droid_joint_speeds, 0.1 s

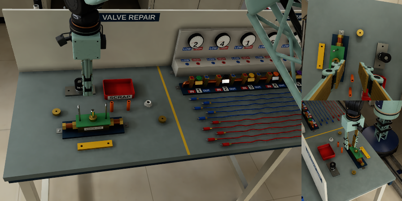R joints -37 48 81 0 50 -53, 763 548 170, 2 1 -100, 100 0 2, 43. Torso joints 157. Camera 5 567 876, 66 -23 -71, -21 -97 12

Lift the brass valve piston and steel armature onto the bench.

[-0.11, -0.15, 0.56, 0.00, -0.42, 0.11, 0.76, 0.000]
